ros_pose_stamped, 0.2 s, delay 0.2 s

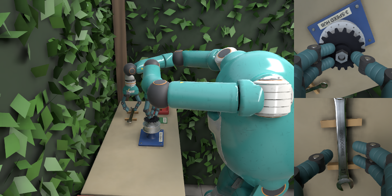R 527 -364 57, 0 1 -100, 100 -1 0, 28, tips 0 -23 145, 12 22 147, -12 22 147. L 399 -137 135, 0 0 -100, 50 87 0, 22, tips 0 20 145, 12 -19 146, -12 -20 146. Base. Camera 355 895 652, 6 -92 -39, -100 -6 -1
right_pose: {position: {x: 0.5274, y: -0.3642, z: 0.0566}, orientation: {x: -0.711, y: -0.703, z: -0.005, w: 0.004}}
right_gripper: {position: 0.0278}
right_thumb: {thumb_x: 0.0000, thumb_y: -0.0232, thumb_z: 0.1453}
right_index: {index_x: 0.0115, index_y: 0.0215, index_z: 0.1466}
right_middle: {middle_x: -0.0115, middle_y: 0.0220, middle_z: 0.1467}
left_pose: {position: {x: 0.3987, y: -0.1372, z: 0.1352}, orientation: {x: 0.256, y: 0.967, z: -0.001, w: 0.002}}
left_gripper: {position: 0.0225}
left_thumb: {thumb_x: 0.0000, thumb_y: 0.0200, thumb_z: 0.1453}
left_index: {index_x: 0.0115, index_y: -0.0194, index_z: 0.1462}
left_middle: {middle_x: -0.0115, middle_y: -0.0198, middle_z: 0.1462}
base: {forward: 0.0000, left: 0.0000, turn_left: 0.000}

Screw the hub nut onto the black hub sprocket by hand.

right_gripper: {position: 0.0283}
right_thumb: {thumb_x: 0.0000, thumb_y: -0.0238, thumb_z: 0.1452}
right_index: {index_x: 0.0115, index_y: 0.0214, index_z: 0.1465}
right_middle: {middle_x: -0.0115, middle_y: 0.0217, middle_z: 0.1467}
left_pose: {position: {x: 0.3987, y: -0.1372, z: 0.1352}, orientation: {x: 0.257, y: 0.966, z: -0.001, w: 0.001}}
left_gripper: {position: 0.0103}
left_thumb: {thumb_x: 0.0000, thumb_y: 0.0130, thumb_z: 0.1453}
left_index: {index_x: 0.0115, index_y: -0.0126, index_z: 0.1462}
left_middle: {middle_x: -0.0115, middle_y: -0.0157, middle_z: 0.1463}
base: {forward: 0.0000, left: 0.0001, turn_left: 0.000}
